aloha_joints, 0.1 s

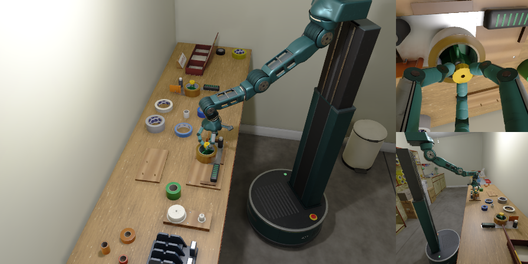R joints -7 53 31 -10 -106 -23, 619 62 102, 23 12 -97, 84 48 26, 25, tips 0 -21 152, 18 10 151, -18 10 152. Torso joints 811. Base. Camera 1043 1262 1290, -23 -72 -66, -96 29 1
[-0.124, 0.925, 0.533, -0.175, -1.858, -0.404, 0.17, 0.000, -0.021, 0.152, 0.018, 0.010, 0.151, -0.018, 0.010, 0.152, 0.811, 0.000, 0.000, 0.000]

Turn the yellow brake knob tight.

[-0.114, 0.929, 0.528, 0.043, -1.886, 0.102, 0.07, 0.000, -0.001, 0.142, -0.006, -0.003, 0.136, 0.007, -0.004, 0.136, 0.811, 0.000, 0.000, 0.000]
